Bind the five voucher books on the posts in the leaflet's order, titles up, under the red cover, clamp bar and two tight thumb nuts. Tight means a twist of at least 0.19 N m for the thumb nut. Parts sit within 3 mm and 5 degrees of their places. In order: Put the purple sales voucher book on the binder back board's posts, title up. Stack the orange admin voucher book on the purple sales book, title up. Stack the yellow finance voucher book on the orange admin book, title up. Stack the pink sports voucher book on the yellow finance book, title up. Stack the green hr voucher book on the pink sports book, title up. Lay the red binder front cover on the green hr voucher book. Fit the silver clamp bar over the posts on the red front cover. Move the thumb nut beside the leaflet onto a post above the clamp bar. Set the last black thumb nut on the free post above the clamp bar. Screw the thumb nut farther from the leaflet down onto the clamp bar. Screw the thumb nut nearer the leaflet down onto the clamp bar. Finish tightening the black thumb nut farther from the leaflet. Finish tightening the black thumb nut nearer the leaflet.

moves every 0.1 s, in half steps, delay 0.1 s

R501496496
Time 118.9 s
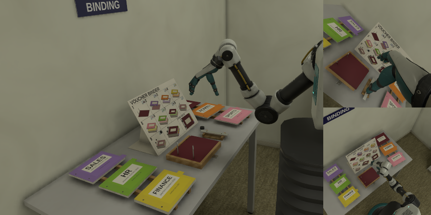C520 R542600556500600500407500537096t515488623i521606624m504606625r487607622l472604602e606616530

Rt507504501i500503499m500501500
Rt537527501i501509496m500509499r500504499
Rt558557487i503525486m500522495r499513495l497504497
Rt550581467i505530479m500538483r497528485l494509493
Rt509587453i504527478m500535479r496531480l490516486
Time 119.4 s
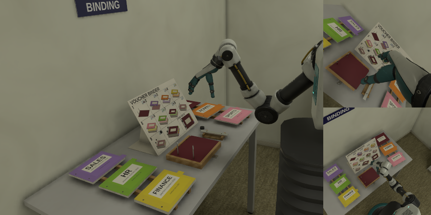C520 R542600556500600500407500537088t553513623i522615620m504617624r487612620l471605602e606616530

Rt485560465i503516485r496521484l491516485
Ri501505494l494508492
Ri500500499m501501499l498503497
Ri499480512m501489509r500496504l499502497
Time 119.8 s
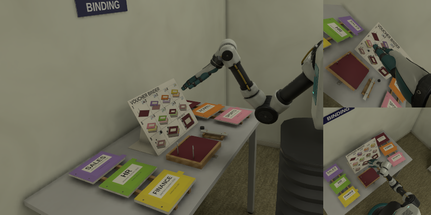C520 R542600556500600500407500537033t563599577i526641600m504651604r483642601l462619590e606616530

Rt501498501i498458512m501464516r502477513l501491505
Rt501497503i497449502m500446509r503453513l504470511
Rt504496503i498463493m500449497r503450503l506457504
Rt504497501m500470493r502464494l505465497
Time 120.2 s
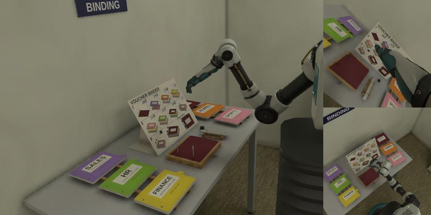C520 R542600556500600500407500537000t561599578i524598613m505615619r484617614l463607597e606616530

Ri500494497m500488496l503481494
Rt501499500i500498499m500496498r501493496
Rt500499501r500497497l501496497
R498500500501500502500r500498498
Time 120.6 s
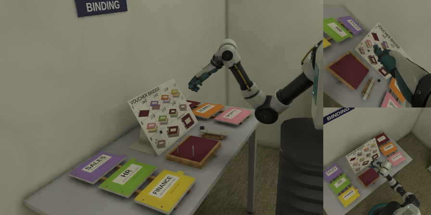C520 R542600556500600500407500537000t564596579i523581605m505585612r487580608l468571594e606616530

R493502504504500509500
R487510511508502516500
R479516518510502525500
R475520521513502530500
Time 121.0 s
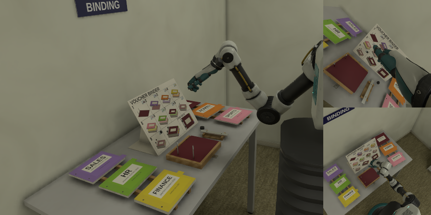C520 R540602558494600503407494537000t564596580i523580605m505584611r487579606l469569591e609618530

R472520522513502532500
R472522522515502532500
R472522522514502534500
R472522522514502534500
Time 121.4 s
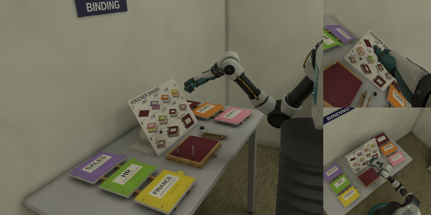C520 R533606563473596512412471537000t564596580i523580605m505584611r487579606l468569591e620623529

R472522522513502532500
R477520519512502528500
R482514514509502521500
R488506505505502514500
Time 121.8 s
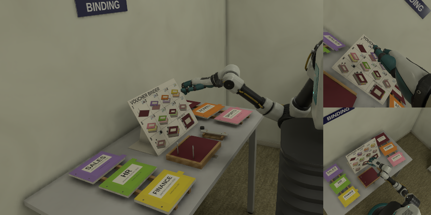C520 R527611569454586520421449534000t564596580i523580605m505584611r487579606l468569591e629627525

hold
hold
R500498498
hold
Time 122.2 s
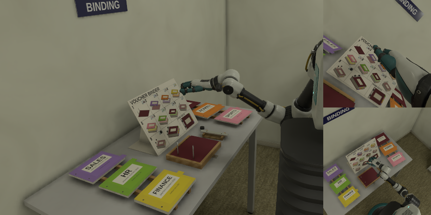C520 R525612570449583522424444534000t564596580i523580605m505584611r487579606l468569591e630628524

hold
R500508498e503510505
R501526496e505526505
R501546496500500498500e505542505
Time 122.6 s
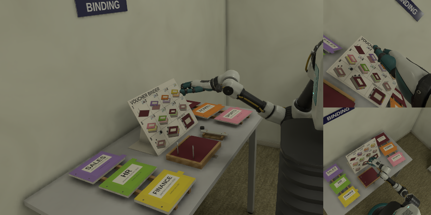C520 R525614570449583523424444534000t564596580i523580605m505584611r487579606l468569591e630628524

R500552498e507548506
R500550498e507548506
R500544498e506546508
R500538498e504544509
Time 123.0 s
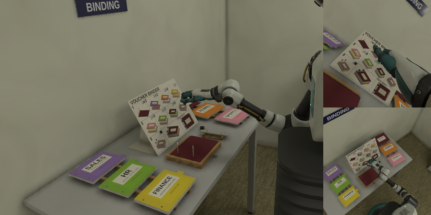C520 R525625570449583523424445534000t564596580i523580605m505584611r487579606l468569591e631638524

R500534498e504542511
R501526496e503540515
R501512496e500532516
hold
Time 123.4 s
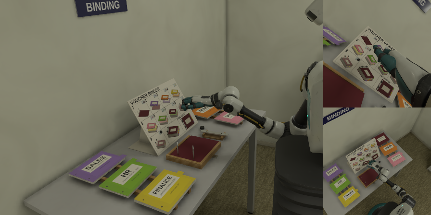C520 R525633570449583523424445534000t564596580i523580605m505584611r487579606l468569591e631647525

hold
hold
hold
hold
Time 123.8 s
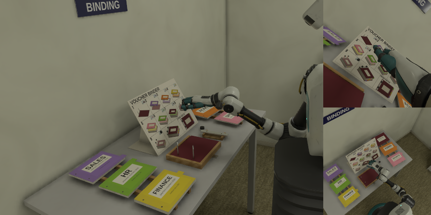C520 R525632570449583523424444534000t564596580i523580605m505584611r487579606l468569591e631649527

hold
B504504501
B510511504
B517520507
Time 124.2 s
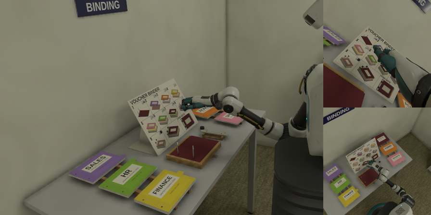C520 R524632570449583522424444533000t564596580i523580605m505584611r487579606l468569591e630649526

R491498494 B524528509
B531535511
R494500499500500500500 B536541513
B540546515
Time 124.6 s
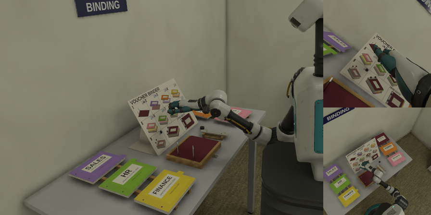C520 R506632558448583521423444531000t564596580i523580605m505584611r487579606l468569591e615649519

B543549516
B544550517
B545552517
B545551516
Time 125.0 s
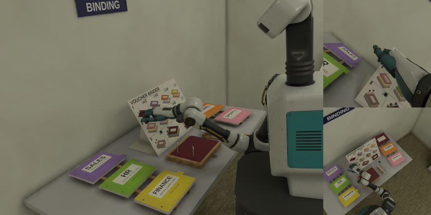C520 R475633539447583518422444528000t564596580i523580605m505584611r487579606l468569591e588649506

B544549516
B540546515
B536541514
B530534511
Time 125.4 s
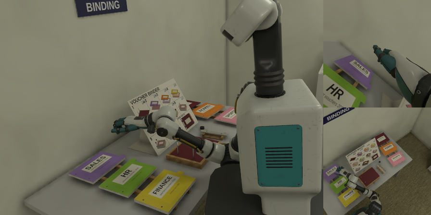C520 R447633520447583516420444524000t564596580i523580605m505584611r487579606l468569591e561649491

B525528509
B518521507
B511512504
hold
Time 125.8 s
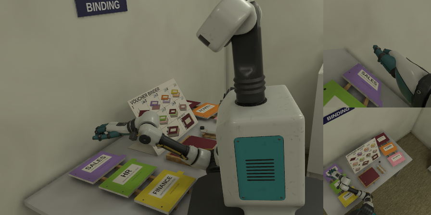C520 R432633508446583515420444522000t564596580i523580605m505584611r487579606l468569591e545648483

hold
hold
hold
hold
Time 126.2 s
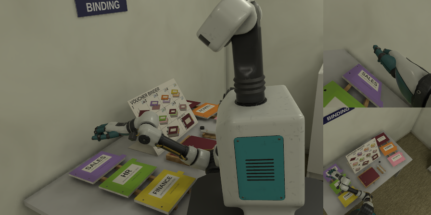C520 R432633509446583514420444522000t564596580i523580605m505584611r487579606l468569591e544648482

hold
hold
hold
R493500504
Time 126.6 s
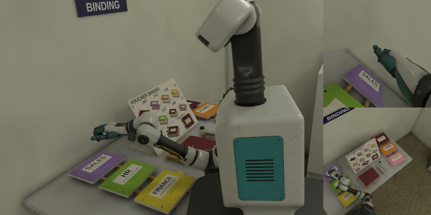C520 R432633508446583515420444522000t564596580i523580605m505584611r487579606l468569591e543649481

R479504511
R458510523
R440518535
R428524544
